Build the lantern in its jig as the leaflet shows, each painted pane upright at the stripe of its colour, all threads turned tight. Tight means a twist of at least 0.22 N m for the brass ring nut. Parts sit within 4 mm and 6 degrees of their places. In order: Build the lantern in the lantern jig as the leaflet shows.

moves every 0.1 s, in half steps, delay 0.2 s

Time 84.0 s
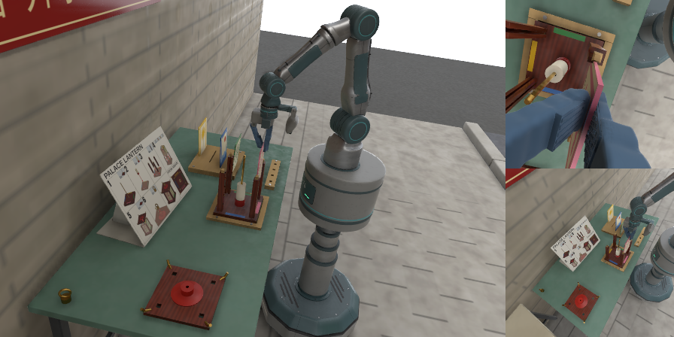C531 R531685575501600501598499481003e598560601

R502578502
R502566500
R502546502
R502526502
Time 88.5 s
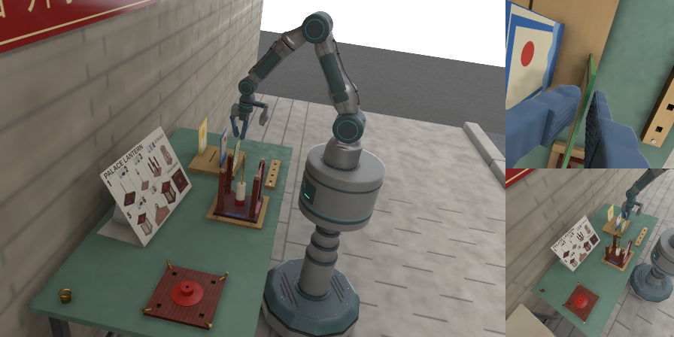C531 R510709649496600501598504482010e570572628

hold
hold
R502498500500500500490
hold
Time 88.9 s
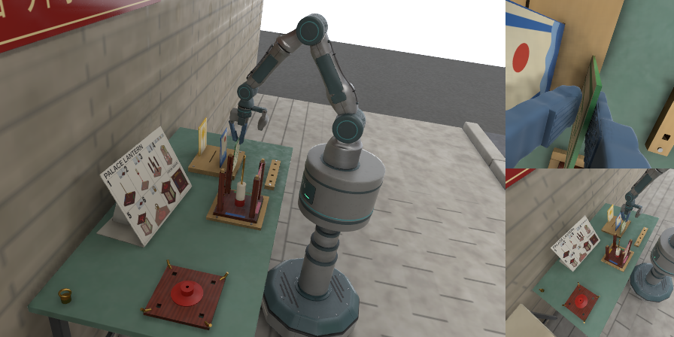C531 R509713650496600501598504482010e567573629

hold
R502496498
hold
hold
hold
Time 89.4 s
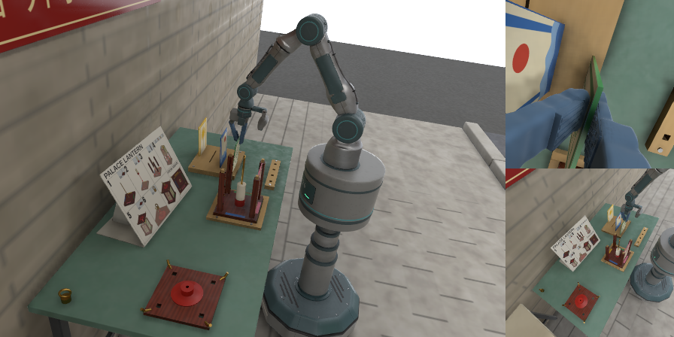C531 R509713650496600501598504482003e567574629

hold
hold
hold
R504496497
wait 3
R504478497
R505456495500498500500
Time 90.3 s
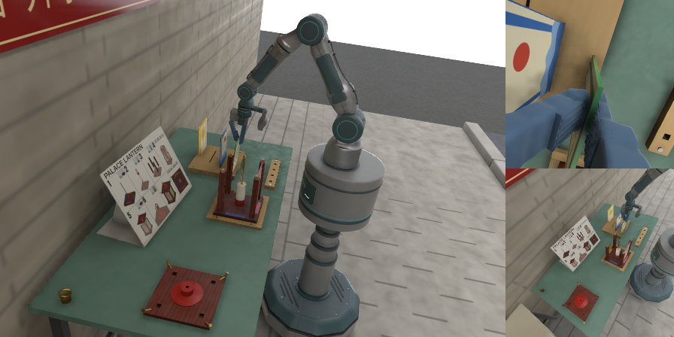C531 R509713649496600501598504482003e567573628

R505436481500486500500
R505426462500472500500
R503420439500456498500
R504418421500442498500
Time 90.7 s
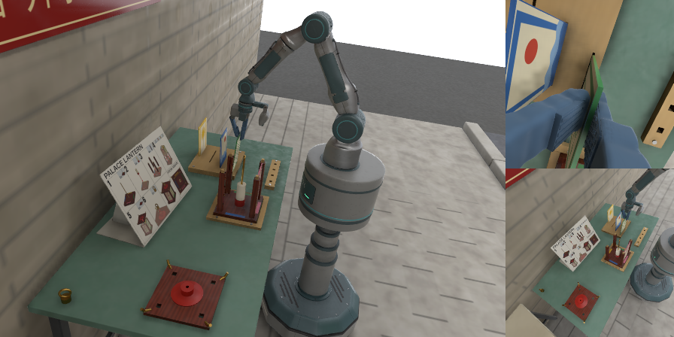C531 R509706648496600501599505486003e572570626

R503416414500436498500
R503416414500434498500
R503416414499434498500
R504418413499434497500
